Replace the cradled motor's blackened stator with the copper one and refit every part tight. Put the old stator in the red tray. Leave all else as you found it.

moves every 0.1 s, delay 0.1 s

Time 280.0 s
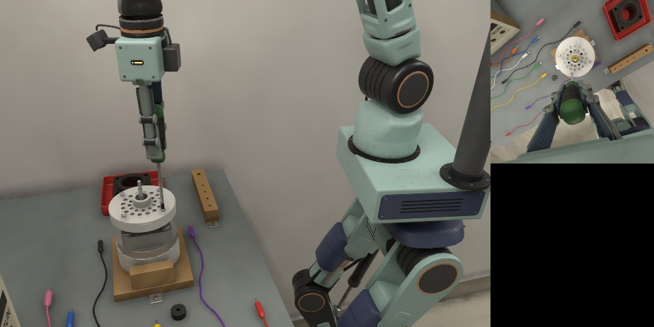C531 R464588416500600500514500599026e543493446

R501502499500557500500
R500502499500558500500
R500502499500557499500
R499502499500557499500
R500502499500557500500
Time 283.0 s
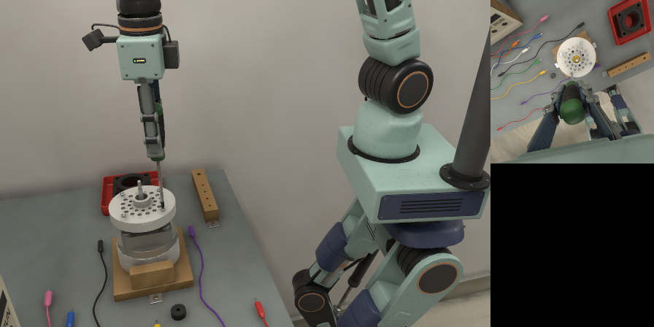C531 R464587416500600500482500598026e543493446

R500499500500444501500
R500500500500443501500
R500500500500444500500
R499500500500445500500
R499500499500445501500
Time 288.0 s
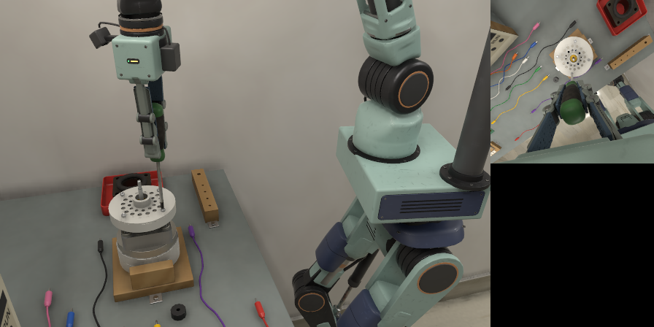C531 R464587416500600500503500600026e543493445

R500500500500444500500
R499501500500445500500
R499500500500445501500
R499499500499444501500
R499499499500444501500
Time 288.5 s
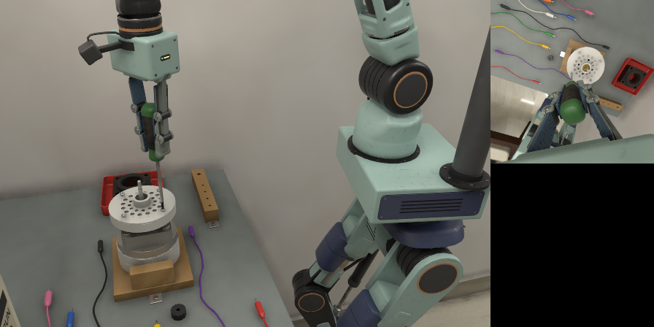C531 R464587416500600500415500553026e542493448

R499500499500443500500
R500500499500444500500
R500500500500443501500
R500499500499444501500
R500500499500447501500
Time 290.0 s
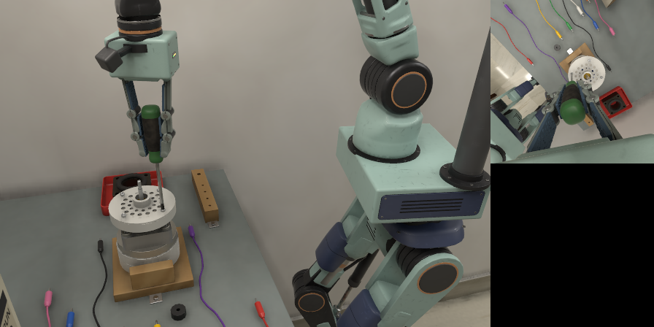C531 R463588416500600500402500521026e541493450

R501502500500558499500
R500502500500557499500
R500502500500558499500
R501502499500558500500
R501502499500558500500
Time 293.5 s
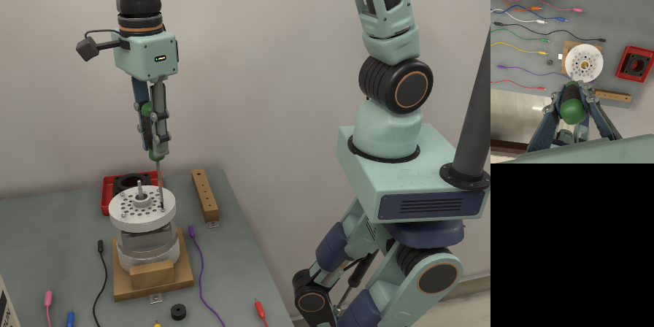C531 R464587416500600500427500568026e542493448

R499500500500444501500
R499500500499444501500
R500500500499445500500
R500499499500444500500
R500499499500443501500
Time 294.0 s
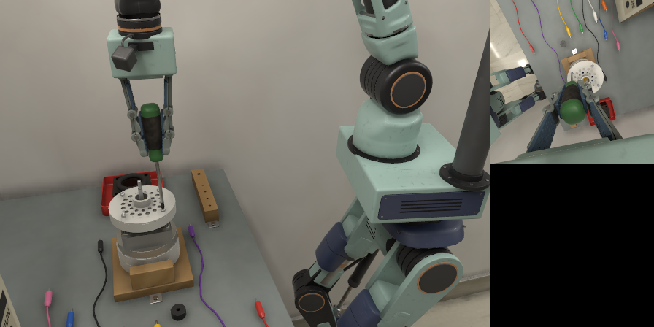C531 R463588416501600500404500471026e541493451

R500500499500444501500
R500501500500446501500
R500503499500458501500
R500505500500478500500
R500504500500511500500
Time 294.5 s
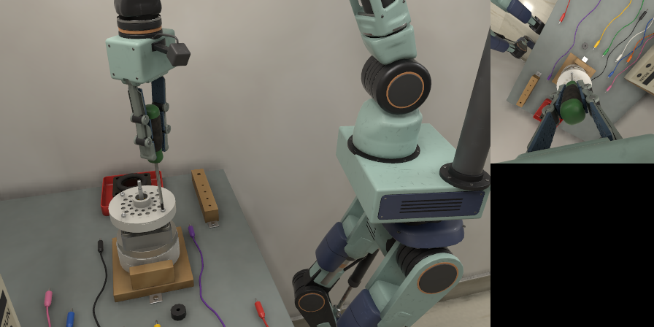C531 R463588415500600500462500407026e539494453

R500502501500540499500
R500502501500554499500
R500502501500556499500
R500502500500558500500
R500502500500559500500
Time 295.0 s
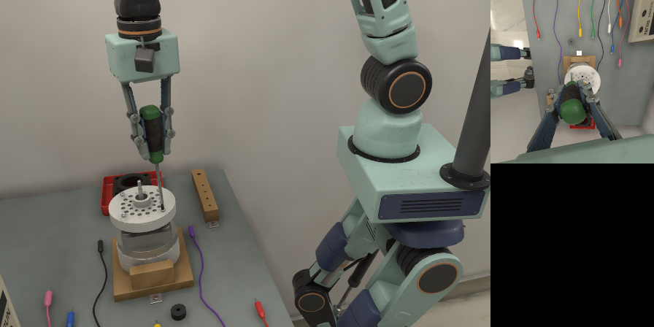C531 R463588416500600499409500459026e540493452

R500502500500557499500
R500502500500557499500
R501502500500557499500
R501502500500558500500
R501502500500558500500
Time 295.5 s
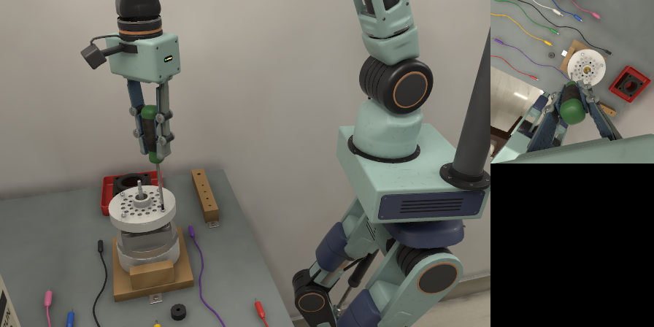C531 R464588416500600500413500550026e541493449

R501502500500557499500
R500502499500558499500
R500502499500558499500
R500502499500558500500e504500490
R501502499500558500500
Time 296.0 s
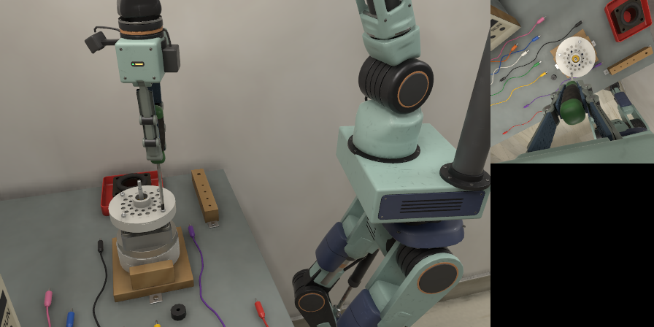C531 R464588416500600500510500599026e542493446

R500502499500558500500
R500502499500558499500
R499502499500558499500
R500503499500557500500
R500503499500557500500
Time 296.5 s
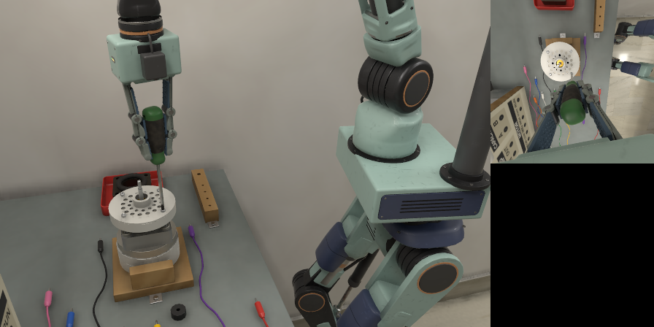C531 R464588415501600500592500540026e544493442

R500503499500553500500
R499502499500535499500
R499502499500514500500
hold
R500502500
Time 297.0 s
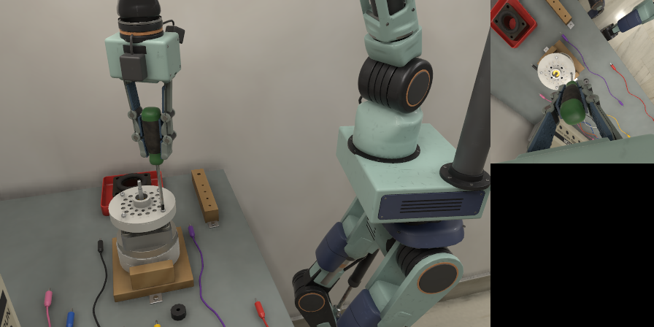C531 R464588415500600500598500480026e545494439

R500502500500500500500
R500500500500497500500
R500497500500490500500
R500497500500474500500
R500498501500458501500
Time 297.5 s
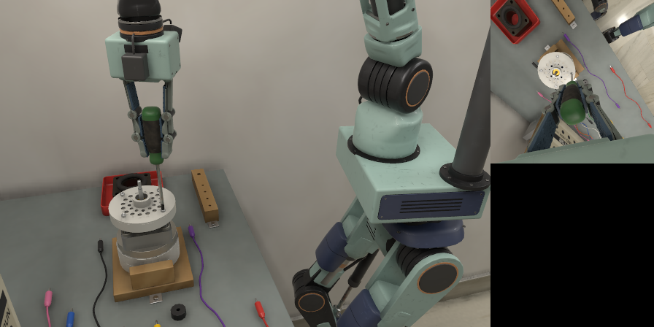C531 R464588415500600500600500492026e545493440

R500499501500451501500
R501499501500449500500
R501499500500449500500
R500500500499450500500
R500500501499450500500
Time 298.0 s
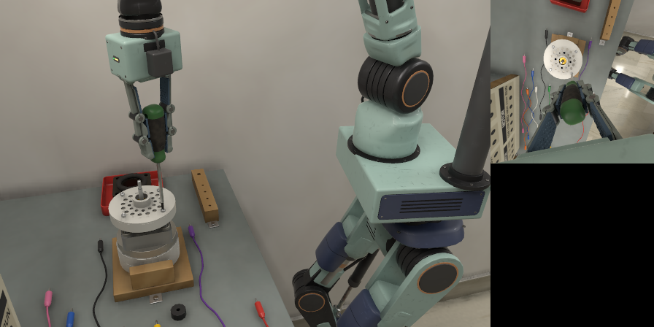C531 R464588415500600500574500568026e544493443

R499500501500450501500
R499500501500449501500
R500499501500449501500
R500500501500449500500
R500500500500450500500
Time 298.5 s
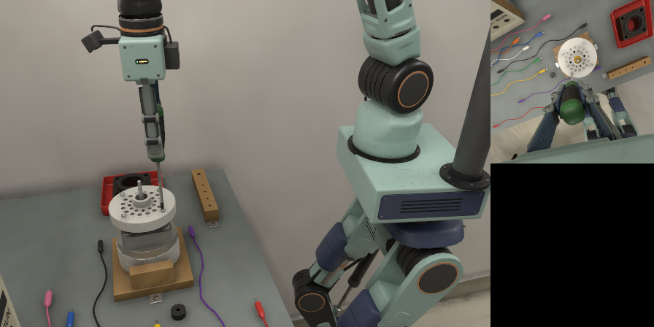C531 R464588416500600500479500598026e543493446

R499500500500450501500
R499499500500449501500
R499499500500449500500
R499501500500451500500
R499503500500462501500
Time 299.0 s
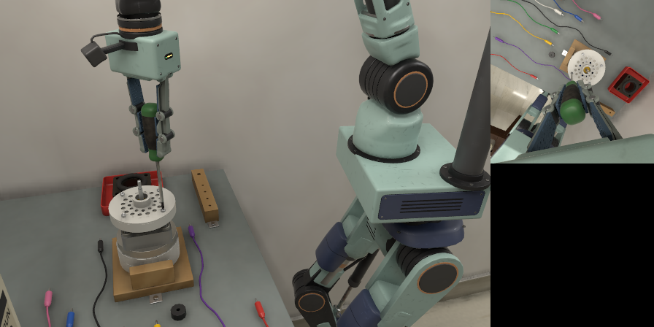C531 R464588416500600500408500540026e542493448

R500505499500479501500
R501504500500511500500
R500502500500540500500
R501502500500554499500
R500502500500557499500
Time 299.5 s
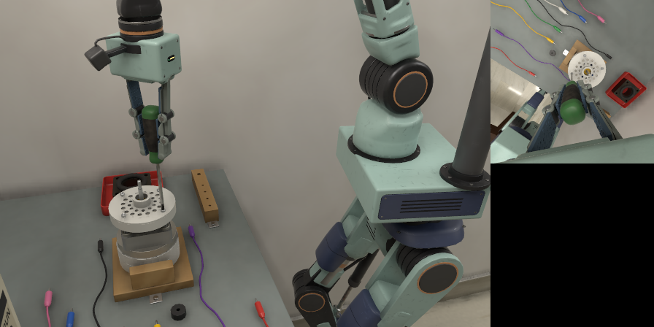C531 R464589416500600500413500550026e541493449

R500502500500556499500
R501502500500556500500
R501502499500557500500
R500502499500557499500
R500502499500558499500
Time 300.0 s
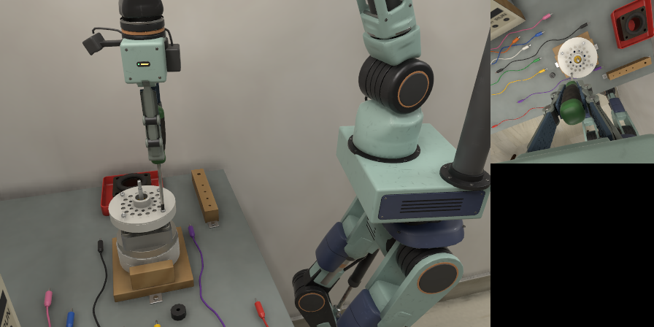C531 R464589416500600500498500600026e543493446

R500502499500558499500
R500502499500558500500
R500502499500557500500
R500502499500557499500e503501490
R500502499500555499500
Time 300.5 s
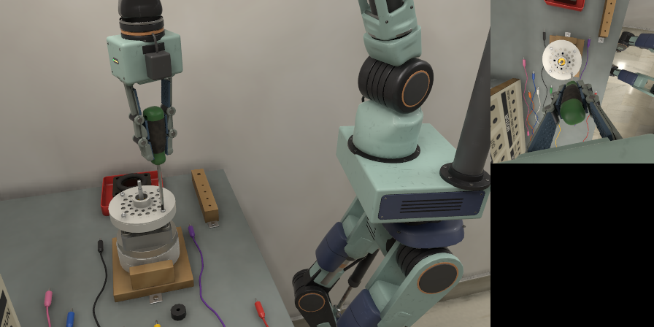C531 R464589415500600500584500554026e544493443

R500502499500536500500
R500502499500515500500
hold
hold
R500497500500492500500
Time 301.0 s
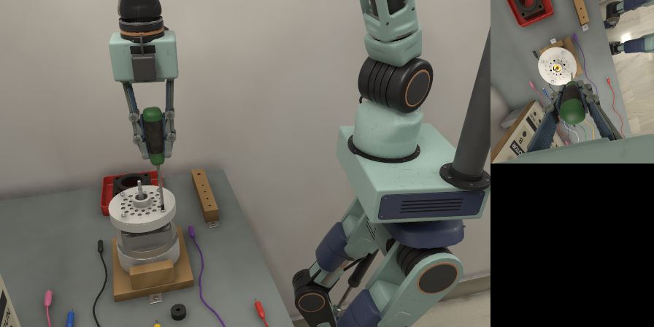C531 R464589415500600500599500516026e545493440

R499491500500480500500
R496485500500464500500
R493485499499452501500
R490491498499446501500
R490496498500444501500
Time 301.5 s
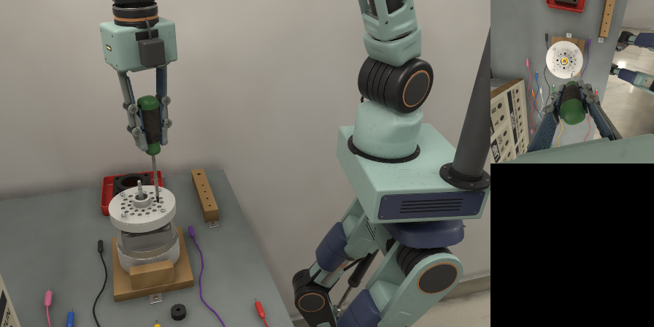C531 R462583415500600499572501569026e544493442

R490499498500445500500
R490499498500445500500
R489499498500444501500
R490499497500444501500
R490498497500444501500
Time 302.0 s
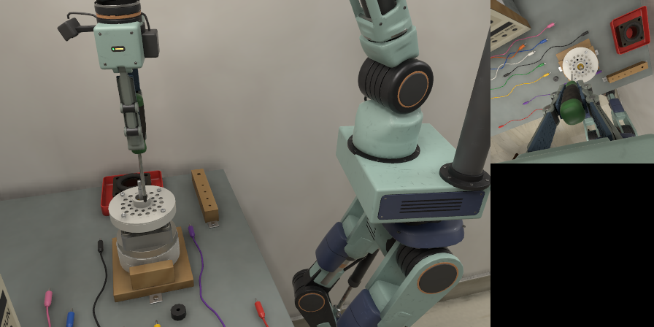C531 R457583414500600500488500599026e538495444

R490498497500444501500
R490499498500445501500
R490499497499445501500
R490499497500445500500
R490499497500445501500
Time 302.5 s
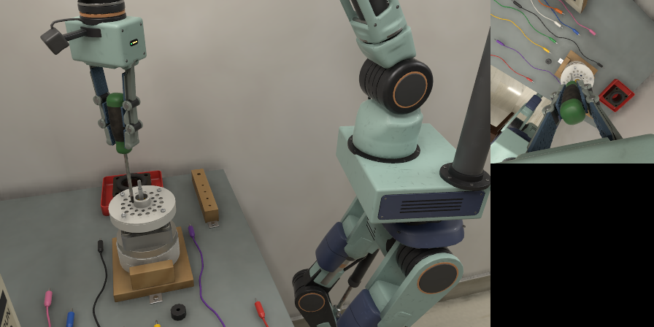C531 R451582412500600500408500539026e532498446

R489498497500445501500
R491498497500448501500
R495499498500467500500
R498500499
hold
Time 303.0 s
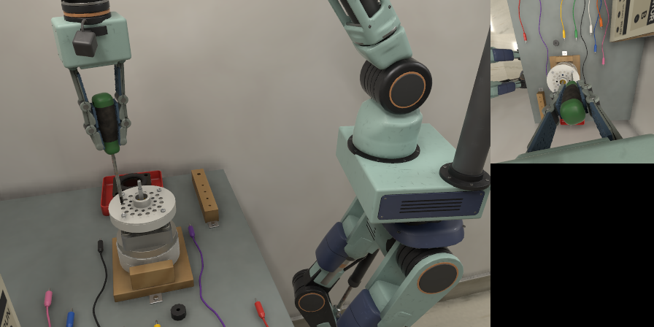C531 R447581411500600500413500451026e526501448

hold
R500509500
R500518500
R499519501
R500513501500504500500
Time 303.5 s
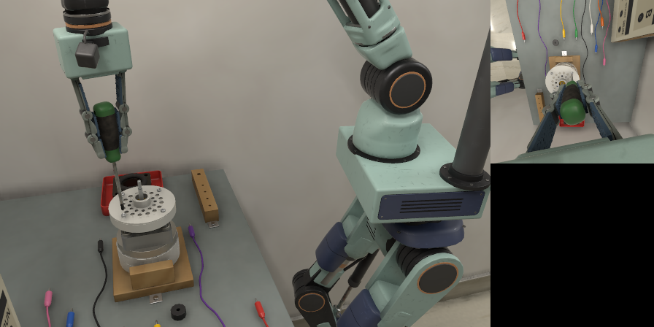C531 R447586411500600500413500451026e525502448

R501506501500522500500
R500503500500541500500
R500503500500551499500
R500503500500552499500
R501503500501553499500
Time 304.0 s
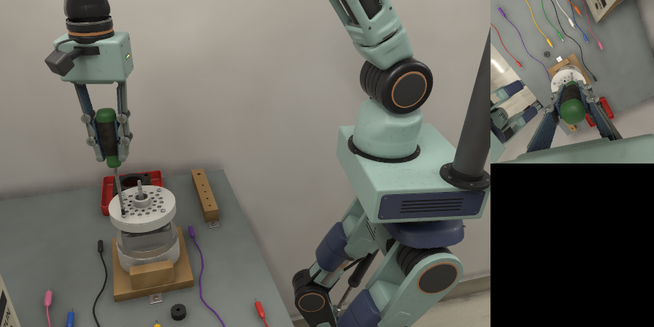C531 R447588411500600499400500510026e526502446

R501503499501554499500
R501503499501553499500
R501503499500553500500
R500503499500554500500
R500503499500552499500
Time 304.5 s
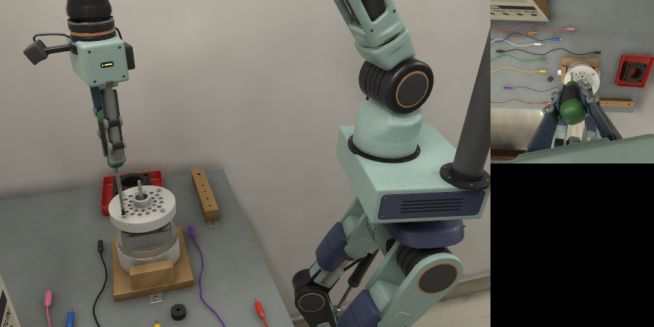C531 R447588411500600500453500589026e528501442

R500503499500552499500
R500503499500554500500
R500503498500554500500e505501487
R500503498500553499500
R500503498501553499500
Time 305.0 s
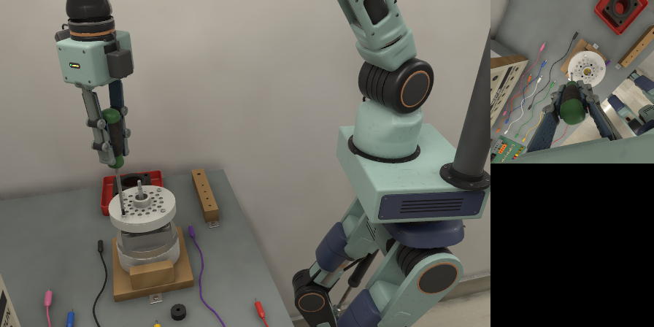C531 R447588411500600499538500592026e530502437

R500503498501553500500
R500503499500554500500
R499503499500554500500
R499503499500554499500
R499503498500553499500
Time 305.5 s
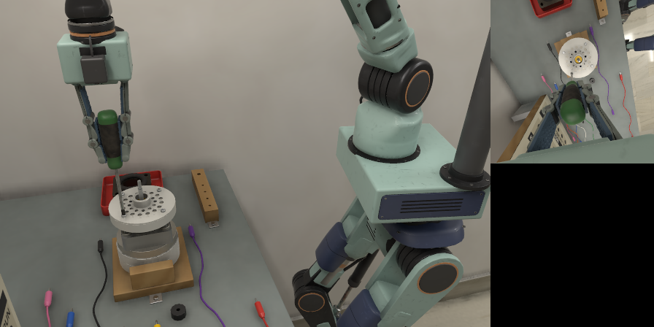C531 R447588410500600500600500509026e531502432

R499503498501553500500
R499503498501553500500
R499503499500553499500
R499504500500549499500
R499503499500531500500
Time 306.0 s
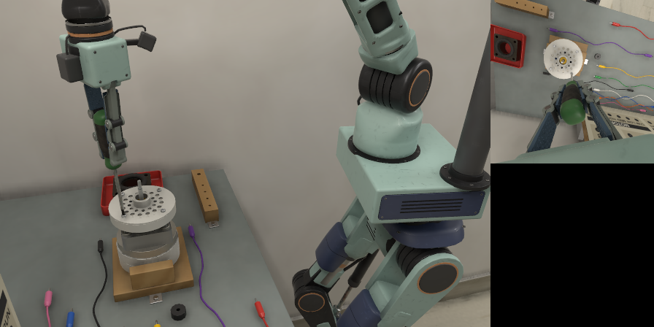C531 R447588410500600499563499422026e532504426

R500503499500511500500
hold
hold
R500500499500496500500
R500497498500489500500
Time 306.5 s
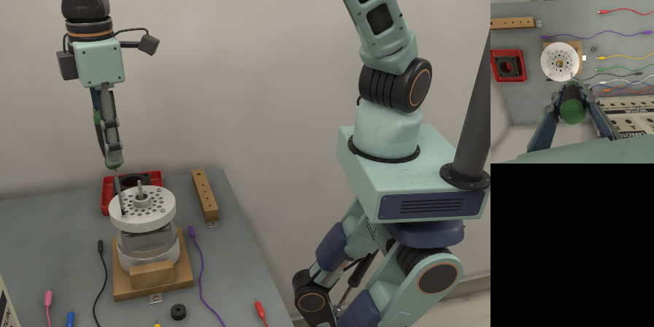C531 R447588410500600499549499413026e532505425

R500497499500472501500
R501498500500454501500
R502499501500446501500
R501499500499444501500
R501499500499444500500
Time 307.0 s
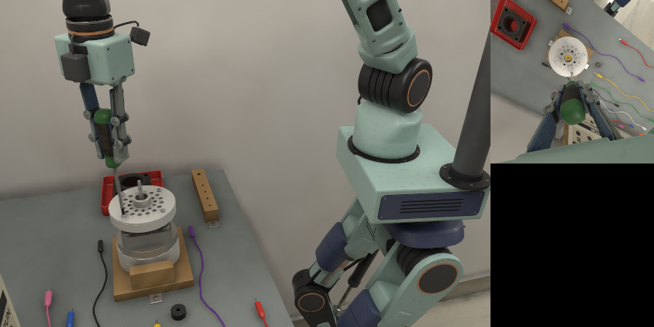C531 R447587410500600500594500466026e532503428

R500499501500445500500
R500499501500444501500
R501500500500444501500
R501500501500444501500
R500500501500444501500
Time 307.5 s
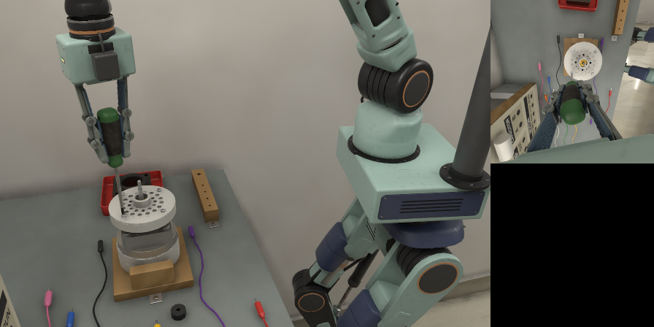C531 R447587410500600500577500564026e531502434

R499499501500444500500
R500499501500443500500
R499500501500444500500
R499500501499443501500
R499500500499444501500
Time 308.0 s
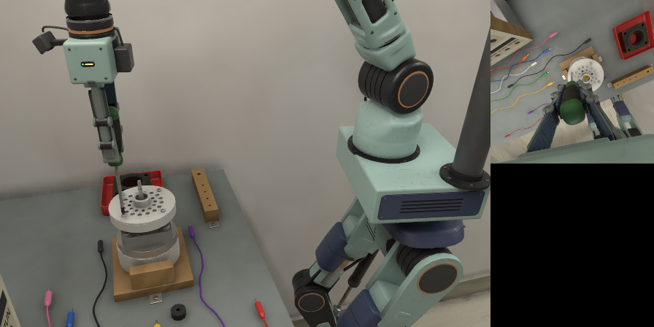C531 R447587411500600500483500599026e529501439

R500500500500444501500e498500505
R500499500500445501500
R499500500500445501500
R499500501500444500500
R499500500500444500500
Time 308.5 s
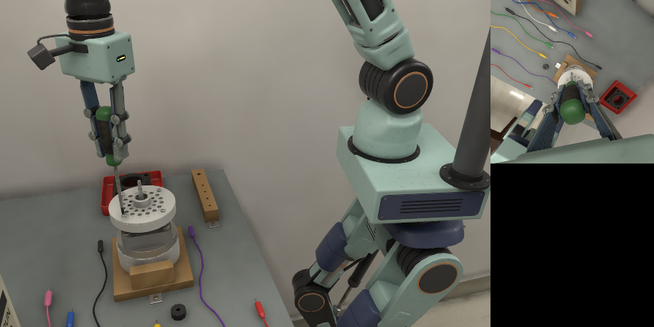C531 R447587411500600500406500535026e527501443

R499499499500443501500
R500500499500447501500
R500503500500459501500
R500506500500477500500
R500505500500510500500
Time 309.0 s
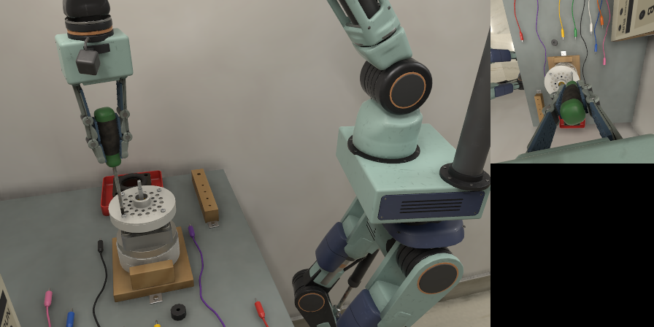C531 R446588411500600500414500449026e525502448

R500502500500540500500
R500502500500554499500
R500503500500557499500
R501503500500557499500
R501503500500557500500
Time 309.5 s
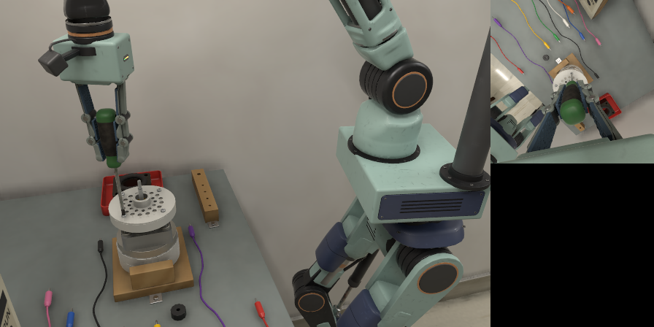C531 R447588411500600500403500523026e526502445

R501503499500557499500
R500503499500558499500
R500503499500558499500
R500503499500558499500
R500503499500557500500
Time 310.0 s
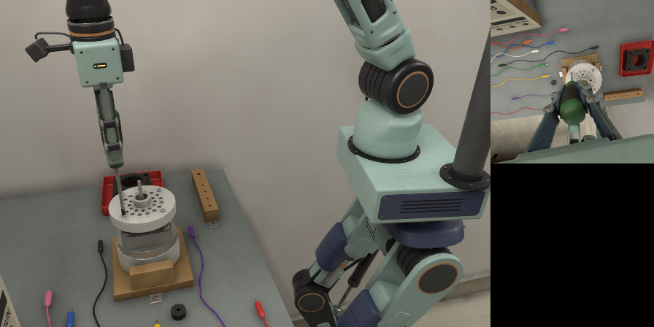C531 R447588411500600500472501596026e528502441

R500503498501557500500
R500503498501558500500
R500503499500558499500
R500503499500557500500e504501487
R500503499500558500500
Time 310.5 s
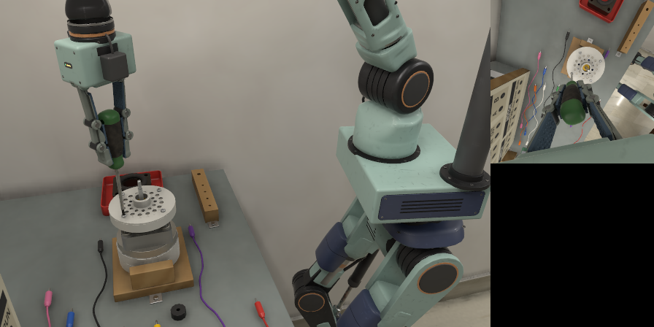C531 R447588411500600500569500573026e530502436

R499503498500558499500
R499503499500558499500
R499503499500557499500
R499503499501558500500
R499503499501557500500
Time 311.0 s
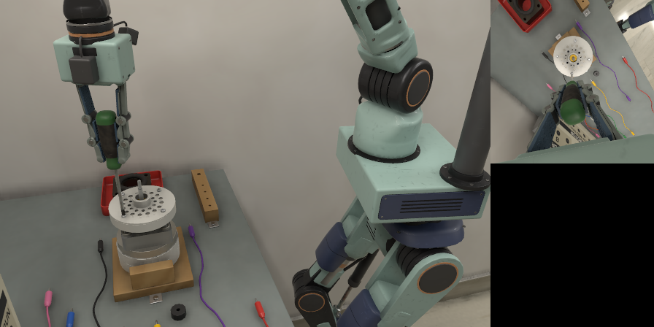C531 R447588410500600499599500487026e531503430

R499503499500554499500
R499503499500535500500
R500503499500514500500
hold
hold
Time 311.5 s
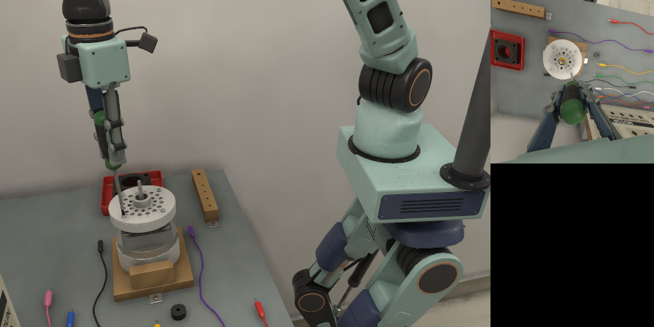C531 R447588410500600500566500425026e532504426

R499500499500497500500
R500497499500490500500
R500496500500472500500
R501497501499454501500
R501499501499445501500
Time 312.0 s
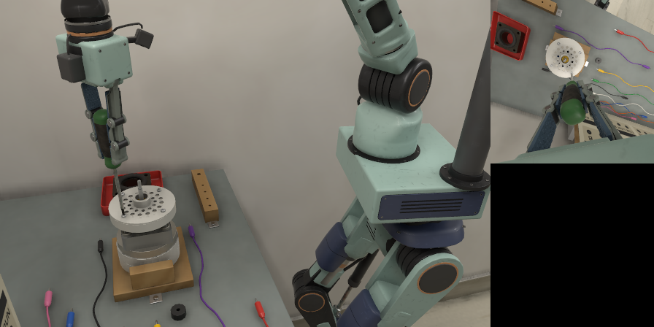C531 R447587410500600500585500448026e532504427

R501500500499444501500
R500499500500445500500
R500499501500444501500
R500500501500443501500
R501500501500445501500
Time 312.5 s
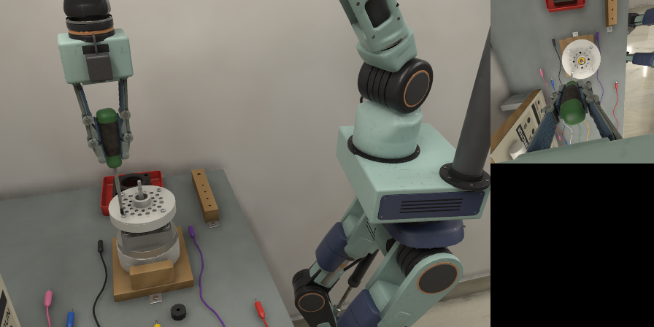C531 R447587410500600500592500538026e531502433

R500500501500445500500
R500499501500444500500
R500499501500443500500
R500499501500445501500
R499500501499444501500e498499506
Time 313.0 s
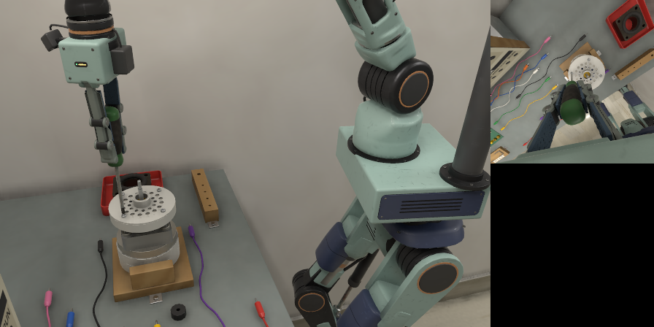C531 R447587411500600500503500600026e529501438

R499500500499444501500
R499500500500444501500
R499500501501444501500
R500500500500444500500
R500500499500443500500
